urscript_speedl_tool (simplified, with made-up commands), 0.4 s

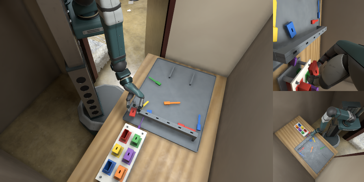R -14 705 385, -20 67 -71, 96 0 -27, 14, tips 15 26 124, 15 66 125, 7 43 71. Base. Camera 828, 0 81 58, 100 0 0

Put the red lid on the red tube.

speedl(in_tool([-0.155, -0.010, 0.162, 0.25, 0.13, 0.24]), a=5)
rq_move(255)
set_thumb([0.000, 0.000, 0.000])
set_index([0.000, 0.000, 0.000])
set_middle([0.000, 0.000, 0.000])
set_base([0.000, 0.000, 0.000])
